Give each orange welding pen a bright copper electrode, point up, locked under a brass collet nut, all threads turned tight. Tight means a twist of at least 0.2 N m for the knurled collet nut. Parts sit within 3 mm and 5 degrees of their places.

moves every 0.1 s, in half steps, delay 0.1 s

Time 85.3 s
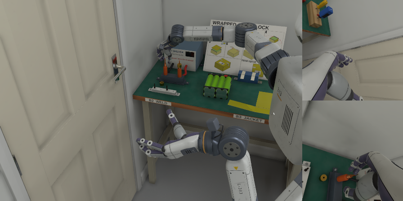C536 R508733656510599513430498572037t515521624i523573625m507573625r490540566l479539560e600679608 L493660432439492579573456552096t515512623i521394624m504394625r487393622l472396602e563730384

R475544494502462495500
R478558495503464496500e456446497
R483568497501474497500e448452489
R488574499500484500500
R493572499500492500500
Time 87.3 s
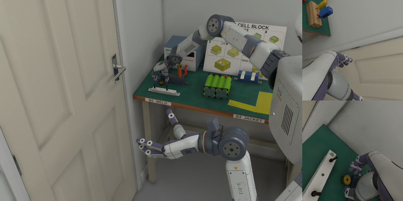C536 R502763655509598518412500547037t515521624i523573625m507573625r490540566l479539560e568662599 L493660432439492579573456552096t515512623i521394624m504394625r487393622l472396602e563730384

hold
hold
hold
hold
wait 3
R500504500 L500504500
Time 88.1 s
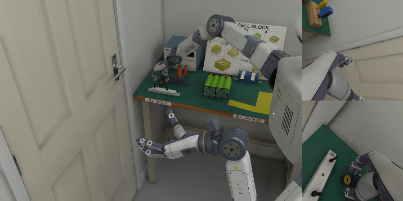C536 R502764655509598518412500547037t515521624i523573625m507573625r490540566l479539560e568662599 L493660432439492579573456552096t515512623i521394624m504394625r487393622l472396602e563730384

R500514500e500514500 L500514500e502514499
R500524500e500524500 L500526500e500524500
R500526500e500526500 L500526500e498526501
hold
L500502500
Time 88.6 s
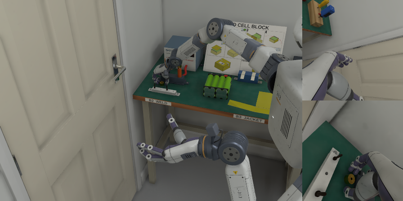C536 R502767655509598518412500547037t515521624i523573625m507573625r490540566l479539560e568666599 L493664432439492579573456552096t515512623i521394624m504394625r487393622l472396602e563734384

hold
hold
hold
Rt500501500i500499500m500499500
Rt500504500i500495500m500495500
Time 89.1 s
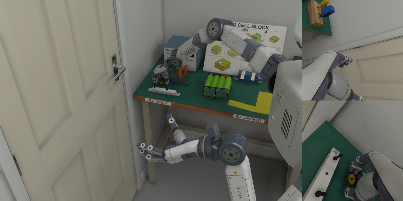C536 R502768655509598518412500547037t515521624i523573625m507573625r490540566l479539560e568666599 L493665432439492579573456552096t515512623i521394624m504394625r487393622l472396602e563734384

hold
Rt500504500i500495500m500495500
Rt500503500i500495500m500495500
Rt500503500i500495500m500495500
Rt500503500i500495500m500495500
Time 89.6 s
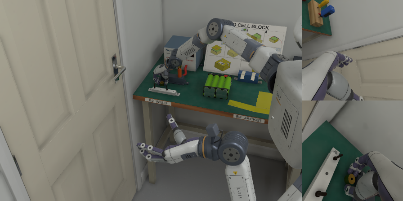C536 R502768655509598518412500547024t515526624i523565625m507566625r490540566l479539560e568666599 L493665432439492579573456552096t515512623i521394624m504394625r487393622l472396602e563734384

Rt500503500i500495500m500501500
Rt500499501i500494500m500501500
Rt500503499i500498499m500497499
Rt501508498i499497498m500494498r500500498l500500498
Rt501507498i499499499m500496499r500500497
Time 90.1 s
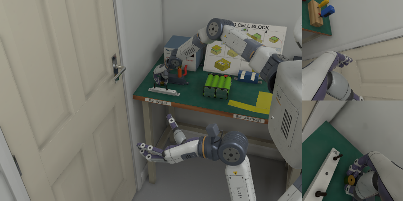C536 R502768655509598518412500547020t515527624i524561626m507563625r490540566l479539560e568666599 L493665431439492579573456552096t515512623i521394624m504394625r487393622l472396602e563734384

Rt501505499l501500497
Rt501506498r500500497
Rt501507499i500497499m499496499r500500497l501501498
Rr500500497l500500498
Rt500507499i500496499r500500497l500500498
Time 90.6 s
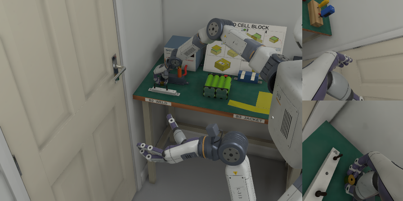C536 R502768655509598518412500547018t515529624i524562625m506563625r490540561l479539556e568666599 L493665431439492579573456552096t515512623i521394624m504394625r487393622l472396602e563734384

Rt500508498l500500498
R500494500
R500472500r499501498l500501498
R499446498500498500500
R498416496
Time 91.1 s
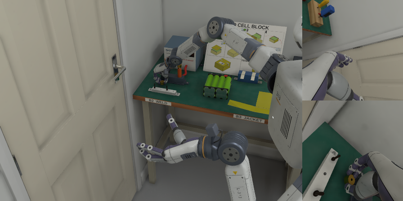C536 R502764655509598518412500547018t515529624i524561625m506562626r490541558l479540552e569665599 L493665432439492579573456552096t515512623i521394624m504394625r487393622l472396602e563734384

R499398498500498500500i499496499m500495498r500502499l500501499
R499390498500498500500e540434501
R500390500499496498500t500508498e539442499
R503392505499496498500t500510498i499495499
R506400517499494498500t500511497i499495498m500494497
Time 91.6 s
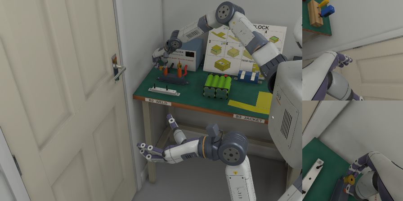C536 R502739655509598518411500545018t515529624i524561625m506562625r490543556l478541551e577650599 L493665431439492579574456552096t515512623i521394624m504394625r487393622l472396602e563734384

R519432544500492500500t501509498m500495498
R530468566500488500500t501507498i499497499
R528504562500490500500m500496499
R517520540500492500500
R506516517t500509498m500495498
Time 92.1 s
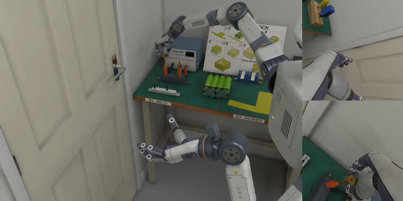C536 R506728665507598518408500539018t515529624i523561625m506562625r490543556l478541551e589654604 L493665432440492579574456552096t515512623i521394624m504394625r487393622l472396602e563734384

R502504504
hold
hold
R500502500
R500506500
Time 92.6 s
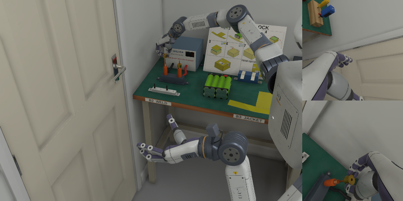C536 R507730667507598519407500537018t515529624i523561625m506562625r490543556l478541551e590658605 L493665431439492579573456552096t515512623i521394624m504394625r487393622l472396602e563734384

R501508497500502500500 L500500500
R501514497
R502518499
R500524500e494508501
R500526500e492510502
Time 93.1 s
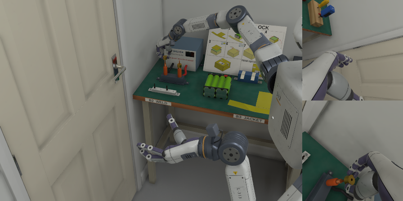C536 R507733667507598519407500538018t515529624i523561625m506562625r490543556l478541551e590658605 L493665431439492579573456552096t515512623i521394624m504394625r487393622l472396602e563734384

R500526500e496514502
R500524500e496514502
R500520500
R500516500
R500512500
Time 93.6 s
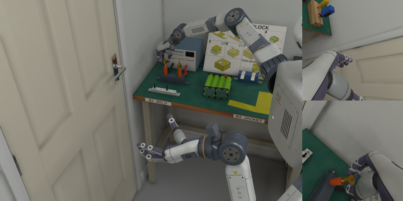C536 R508739667507598519407500538018t515529624i523561625m506562625r490543556l478541551e589661606 L493665432439492579573456552096t515512623i521394624m504394625r487393622l472396602e563734384

R500508500500502500500
R500506500500510500500
R498502501500522500500
R498502501500532500500
R499502503499538498500
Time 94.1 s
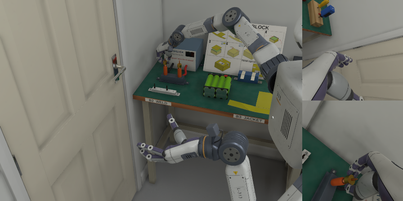C536 R507740667509598518412500547018t514529624i523561625m506562625r490543556l478541551e586660605 L493665431439492579573456552096t515512623i521394624m504394625r487393622l472396602e563734384

R499502503499540498500t501510497i500496499r500501499
R499504503500538500500t501508498i500497499m500496499
R498502501500524500500t500503500i500499500m500499500r500499500e455482475
R500502500t500499500i499502500m500501500r500499500
Rt500497500i499504500m500503500
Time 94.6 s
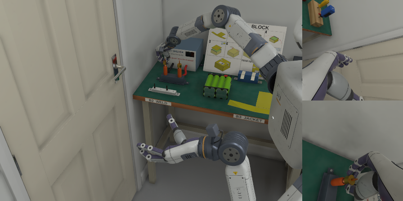C536 R507740667514598514428500569019t514528624i524561625m506563626r490542556l478541551e573652598 L493665431439492579573456552096t515512623i521394624m504394625r487393622l472396602e563734384

Rt500495500i500505500m500505500
Rt501491500i500512500m500511500r500498503l500500503
Rt501495500i500509500m500508500r500498506l500499503
Ri500505500r500499505l501498506
Rr500500503
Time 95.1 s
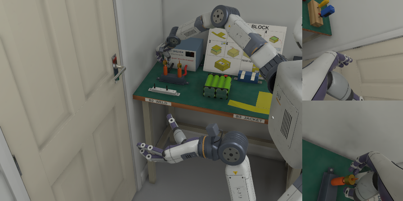C536 R507741667514598514428500569038t514520624i523573625m506573626r490540560l478541554e572651597 L493665432439492579573456552096t515512623i521394624m504394625r487393622l472396602e563734384

Rr500500502l500500503
Rr500500502l500500502
Rr500500502
Rr500500502
Rr500500502l500500501
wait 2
R494502492498498501500
R491504482496494502500
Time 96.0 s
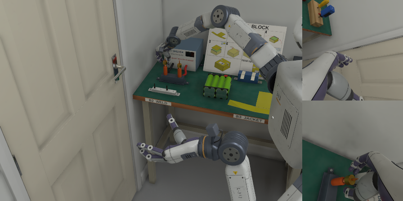C536 R507741667514598514428500569038t515520624i523573625m506573626r490540566l478539560e572651597 L493665432439492579573456552096t515512623i521394624m504394625r487393622l472396602e563734384

R503504474495492504500
R522502476495492504500
R531498496495492503500
R534496519495492503500m500497499
R534496534495492503500m500493498
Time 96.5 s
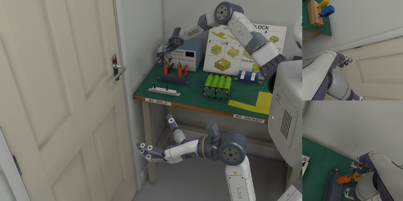C536 R509741663510599512423500564041t515520624i523573625m507579627r490540566l478539560e578649599 L493665431439492579573456552096t515512623i521394624m504394625r487393622l472396602e563734384

R531496536495492503500m499491498
R503500525496494502500i499494499m499493498
R474504510496494502500i499492499m500499500
R461506488496492502500i499493499m500502501
R468506471495492503500i500498500
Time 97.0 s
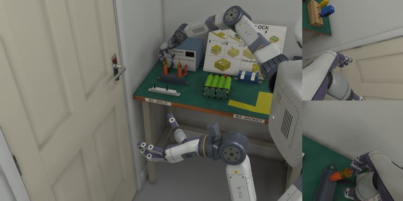C536 R511740669507599508419501559037t515520624i524573625m506571624r490540566l478539560e586659605 L494664432439492579574456552096t515512623i521394624m504394625r487393622l472396602e563734384

R494500465495492504500i500501500
R521498474495492504500
R532498498495492504500
R531500523495492503500m500497499
R528502540495492503500m500492498
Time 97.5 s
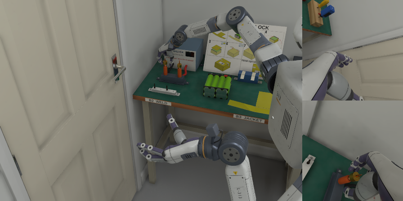C536 R510741663503600505415500553041t515520624i524573625m507580627r490540566l478539560e591660606 L493665431439492579574456552096t515512623i521394624m504394625r487393622l472396602e563734384

R523502538495492503500m499490498
R503502521495490503500m500493498e512572507
R492502511i498492500m500499500e512598501
R494504512498502501500i499492500m500502501e506594499
R486502507498502501500i499493499e488570493
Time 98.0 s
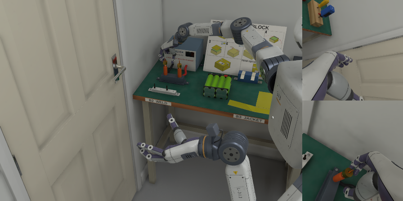C536 R512741669500600501411500547038t515520624i524577626m506570624r490540566l478539560e596676608 L493665432439492579574456552096t515512623i521394624m504394625r487393622l472396602e563734384

R479500493500500500500i499495499e484528494
R471500467i500499500
R484496463i501502500
R508498465500498500500i501503500e514400506 Le499500498
R524500480i500503500e504388500
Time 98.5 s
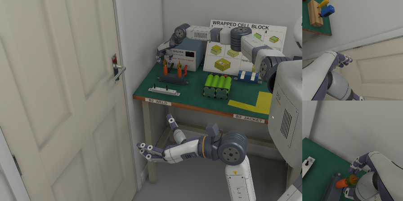C536 R507741665500600500412500547036t515520624i523570625m506573625r490540566l478539560e595682608 L493665432439492579573456552096t515512623i521394624m504394625r487393622l472396602e563734384

R530500508e501436497
R527502529m500496499e502494499
R525502543m499492498
R519502540m499490497
R498502523i499493500m500493498
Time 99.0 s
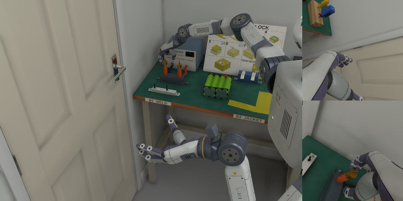C536 R511741665500600500411500546042t515521624i525577626m507579627r490540566l478539560e596670608 L493665431439492579573456552096t515512623i521394624m504394625r487393622l472396602e563734383

R477500507i499491499m500499500
R465502488500502500500i499493499m500502501
R466500467
R485498465i500501500
R506498471
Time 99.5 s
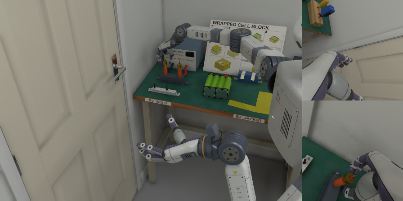C536 R508741667500600500411500546036t515520624i523570625m506572625r490540566l478539560e594684607 L493665432439492579573456552096t515512623i521394624m504394625r487393622l472396602e563734384

R516500477i501502500
R520502490
R525502515
R525500534
R527500542m499491498
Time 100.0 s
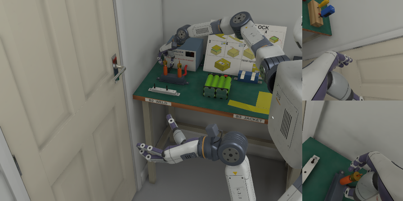C536 R510741663500600501411500546041t515520624i524572625m507580626r490540566l478539560e595667608 L493665431439492579573456552096t515512623i521394624m504394625r487393622l472396602e563734384

R517502536i499499500m499490498
R497502521i497493500m500494499
R482502509i497491500m500501500
R472502498i499492500
R469500477
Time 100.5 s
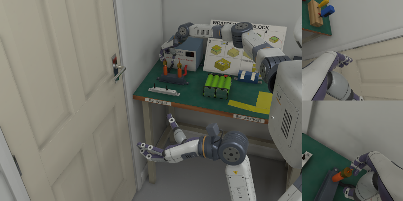C536 R512741670500600500411500546037t515520624i523574626m506571625r490540566l478539560e596681608 L493665432439492579574456552096t515512623i521394624m504394625r487393622l472396602e563734384

R475500463i501501500
R499498465
R515498471i500503500e508390503 Le498500501
R525500488e499402498
R528502516m500499500e497464499
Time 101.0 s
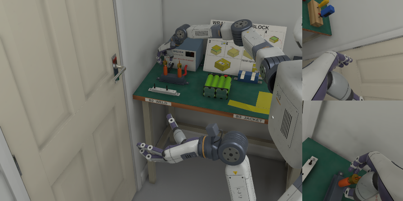C536 R508741663500600501411500546038t515520624i524572626m506574625r490540566l478539560e596672608 L493665432439492579574456552096t515512623i521394624m504394625r487393622l472396602e563734384

R525502534m500494499
R528502544m499491499
R515502535m500490498
R496502520i499492499m500496499
R476502505i499491499m500501500
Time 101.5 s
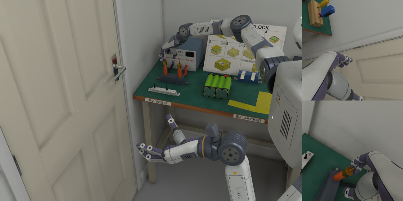C536 R513741669500600500411499546040t515520624i524579626m506572625r490540566l478539560e596672608 L493665432439492579573456552096t515512623i521394624m504394625r487393622l472396602e563734384

R468502489i499493499
R466500467
R487498464i500501500e511446508
R506498466i501503500m500501500e512400506 Le497502499
R524498480e504386500
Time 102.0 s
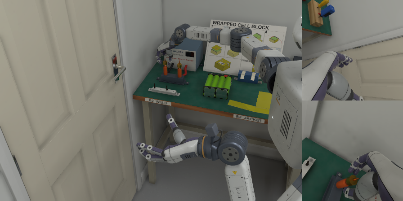C536 R507741665500600500411500546036t515520624i523570625m506572625r490540566l478539560e595682608 L493665432439492579573456552096t515512623i521394624m504394625r487393622l472396602e563734384

R525502501e496432497
R526502525
R525504539m499492499
R524502541m499490499
R505502529i498495500m500491499
